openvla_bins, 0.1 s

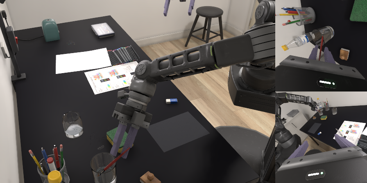R 192 -383 1303, -23 92 -32, -91 -9 40, 110. L -56 187 825, -34 94 -6, 79 32 52, 26. Camera 766, -1 -80 -60

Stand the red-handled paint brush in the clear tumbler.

128 128 128 128 128 128 255 131 120 127 128 128 128 153
